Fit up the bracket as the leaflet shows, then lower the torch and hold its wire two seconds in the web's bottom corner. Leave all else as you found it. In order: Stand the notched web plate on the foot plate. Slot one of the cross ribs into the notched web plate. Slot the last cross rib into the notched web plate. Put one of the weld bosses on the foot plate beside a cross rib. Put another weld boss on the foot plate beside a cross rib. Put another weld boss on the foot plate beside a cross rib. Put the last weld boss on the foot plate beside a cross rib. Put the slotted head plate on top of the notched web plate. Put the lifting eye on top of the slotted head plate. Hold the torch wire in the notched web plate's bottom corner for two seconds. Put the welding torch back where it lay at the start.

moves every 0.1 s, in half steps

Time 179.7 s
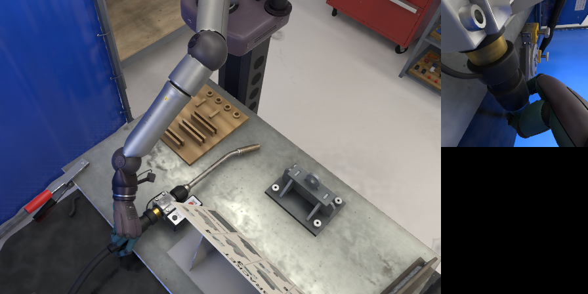C556 R437750342445571456563501422005t514537622i523555625m507560624r490542556l478542551e498661435

R509346518498510500500t505524490i497483493r500502499e552390506
R509346518498510500500t505526488i497485493m498488493
R507346517498510500500
R507350517498510500500
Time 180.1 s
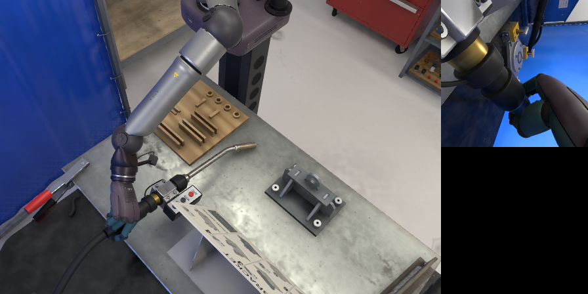C556 R438730344442570458559501419002t512540621i523557624m507559623r490543556l478542551e507645436

R510350516498510500500
R510350516496510499500
R512350514496510499500t506522490m499489495e530420529
R510352514494508499500e527424533
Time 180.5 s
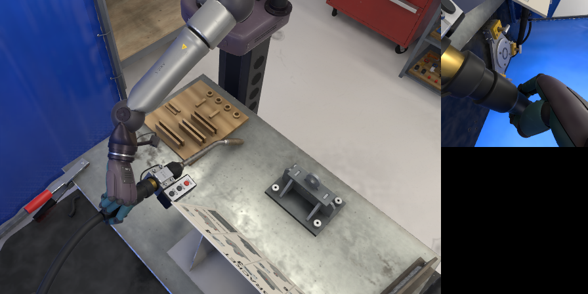C556 R439706346439569461555501416001t512542620i523558624m506558623r490543556l478542551e512629441

R512350512494508499500e525428534
R512350512494508501500e521428538
R510346514496510501500e520432540
R512348514494510501500e520438540
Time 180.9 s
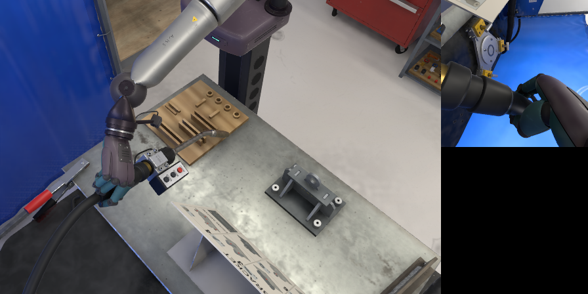C556 R441685347436567462551501414001t512542620i523558624m506557623r490543556l478542551e516618447

R515348510493510503500e523446538
R519350505491508505500e525454534
R525352498489506508500
R532354489486504512500
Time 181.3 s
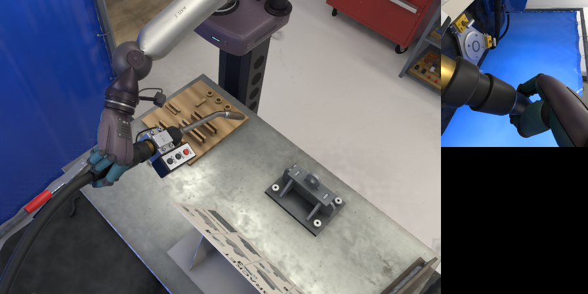C556 R443663346432563462548500412000t512542620i523558624m507558623r490543556l478542551e521610453

R540362480483502518500
R547366471481498521500
R552374461478496525500
R560382453473494528500
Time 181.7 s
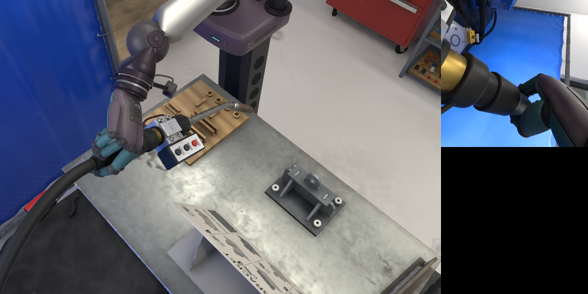C556 R450644340425551457549498413000t512543619i523557624m507558624r490543556l478542551e526607457

R568400442471494532500
R577418431469490534500
R583438424469488534500e517534478
R583454418469486534500e526566462
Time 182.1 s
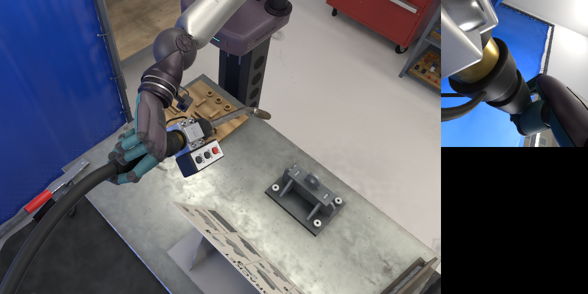C556 R461632328421529446555495417000t514546618i522553623m507556623r490543556l478542551e530609456

R584468416469486532500t505516492e539608443
R582476413469486534500t505517492i498485495m498490495e541642433
R577478419469486530500e530648438
R569482436474486524500i498485494m499492495e512626449
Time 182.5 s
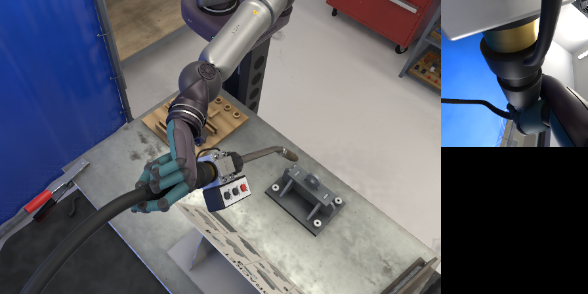C556 R473629313421507439561493421000t514547619i521553624m506553622r490543556l478542551e536626448

R549482459481488517500t504519491i498484493m499492495e498592463
Re491556476
Re492530489
Re491516493
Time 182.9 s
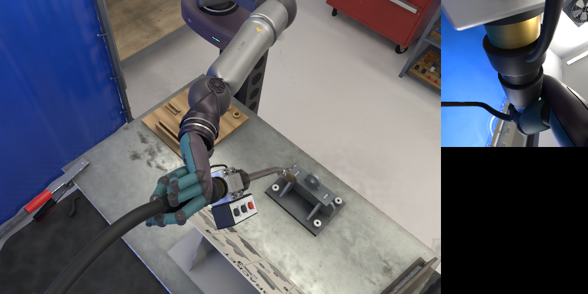C556 R478628309424500436564493424000t513546619i518553624m505552622r490543556l478542551e537637444

Re492510497
Re491508495
Re492508497
Re492508497
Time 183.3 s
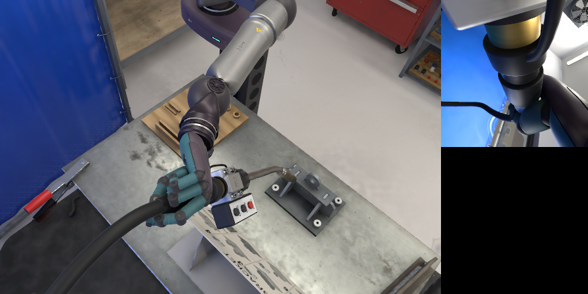C556 R478628309424500435565493424000t513546619i518553624m505552622r490543556l478542551e537637444

Re492508497
Re493510495
R501484506e493510495
Re492508497
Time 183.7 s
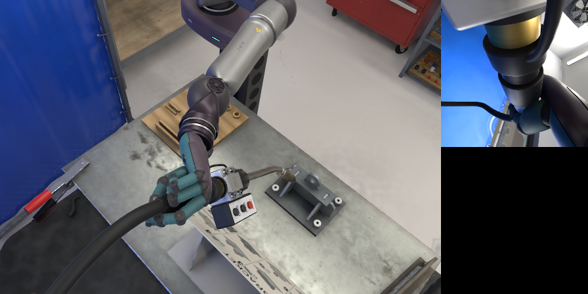C556 R478628309424500435565493424000t513546619i518553624m505552622r490543556l478542551e537637444

Re492508497
Re491508495
Re492508497
Re492508497
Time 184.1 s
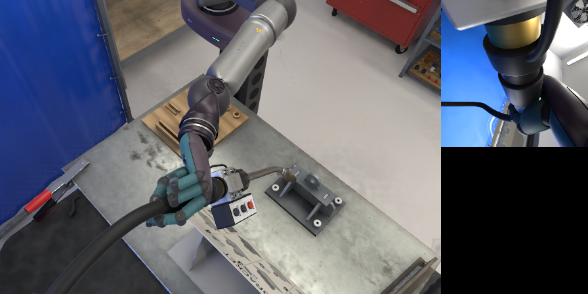C556 R478629309424500435565493424000t513546619i518553624m505552622r490543556l478542551e537637444

Re492508497
Re492508497
Re492508497
Re492506497
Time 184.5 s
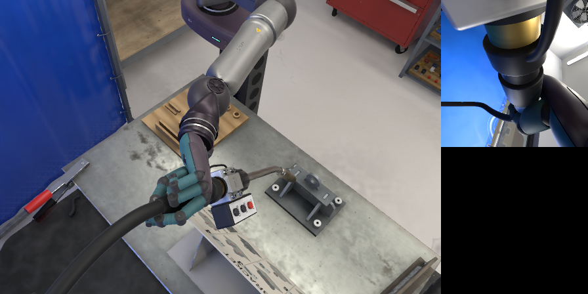C556 R478629309424500435565493424000t513546619i518553624m505552622r490543556l478542551e537637444

Re492506497
Re492506497
Re493510495
R503488507e495514495
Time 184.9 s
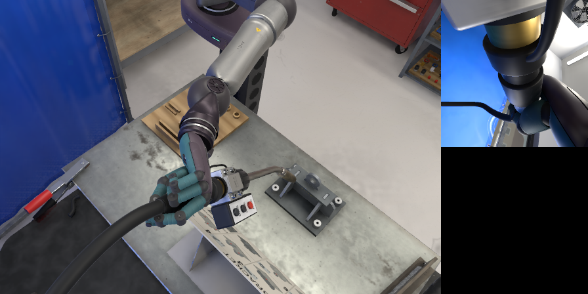C556 R478628309424500435565493424000t513546619i518553624m505552622r490543556l478542551e537637444

R514508502e503534494
R527534496e508556489
R538556492e514578488
R540566492495500503500e516576490
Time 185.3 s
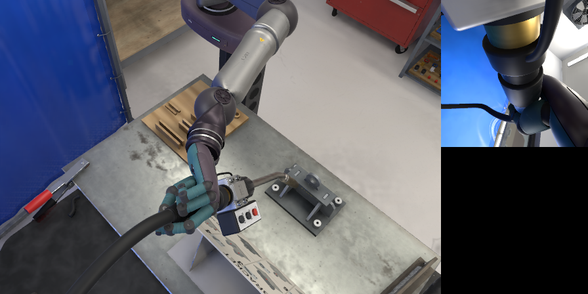C556 R482636307424500435565493424000t513546619i518553624m505552622r490543556l478542551e539642443

R536566501e521580495
R533562511e524580500
R527558520e526582502
R525552522496498501500e525584506
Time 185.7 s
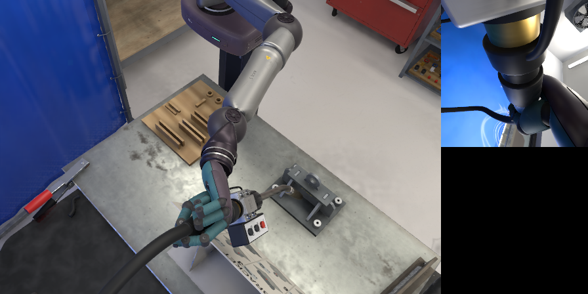C556 R487648308423499436564493424000t513546619i518553624m505551622r490543556l478542551e544654443

R519538521e519562507
R515522519e511544506
Re502522500
R504492511
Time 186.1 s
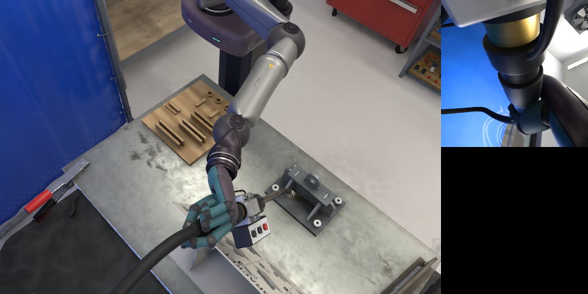C556 R489654310424498436564493424000t513546619i518553624m505551622r490543556l478542551e547662445

R501488508
hold
hold
hold
R506494513
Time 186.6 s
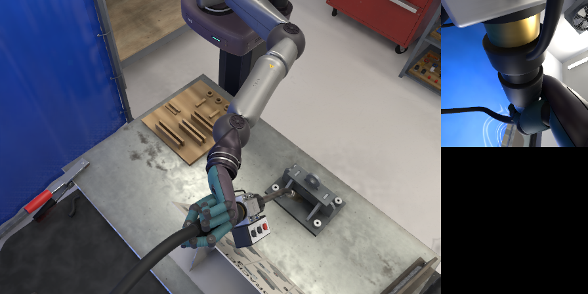C556 R489654310423498436564493424000t513546619i518553624m505551622r490543556l478542551e548663445

R511502520
R516508527
R516510529
R514508528
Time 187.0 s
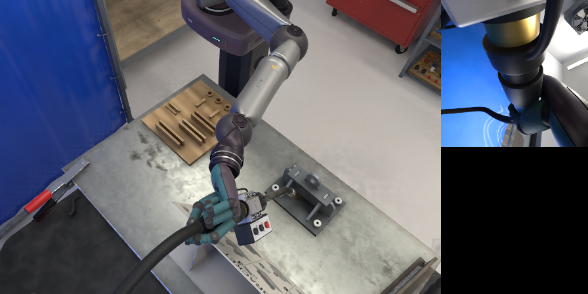C556 R490657312423498436564493424000t513546619i517553624m505551622r490543556l478542551e551666447

R512508526
R509502522
R510500516
R506496511
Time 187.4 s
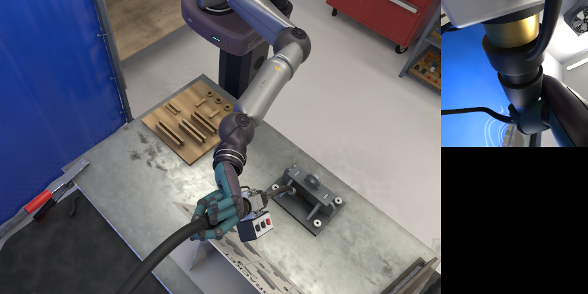C556 R492660315424498436564493424000t513546619i517553624m505551622r490543556l478542551e553670449

R505494509
R505490509
hold
R503488507
